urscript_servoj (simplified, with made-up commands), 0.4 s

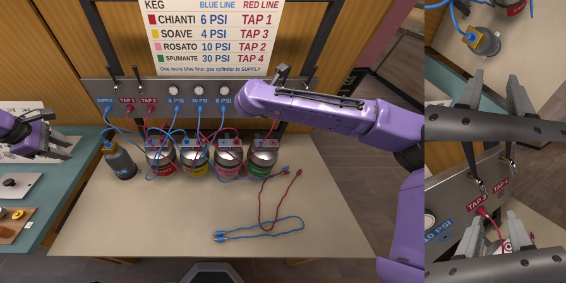R joints 111 35 78 103 0 132 48, 604 -219 411, 64 -59 -49, -63 -77 10, 38. L joints 95 97 99 107 67 102 -90, 454 477 329, 31 -15 -94, -90 -37 -24, 38. Torso joints 764. Base. Head 1 48. Camera 129 1 738, 67 1 -74, 1 -100 0
right: servoj([1.9403, 0.6151, 1.3603, 1.8062, 0.0043, 2.2970, 0.8301])
right: rq_move(151)
left: servoj([1.6645, 1.6889, 1.7276, 1.8655, 1.1709, 1.7752, -1.5696])
left: rq_move(151)
set_torso([0.764])
set_base([0.000, 0.000, 0.0000])
set_head([0.0101, 0.8380])

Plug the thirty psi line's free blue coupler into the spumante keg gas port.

right: servoj([1.9756, 0.8024, 1.2217, 1.8155, -0.0882, 2.4462, 0.8613])
left: servoj([1.6651, 1.6875, 1.7290, 1.8655, 1.1686, 1.7781, -1.5692])
set_base([0.000, 0.000, 0.0001])
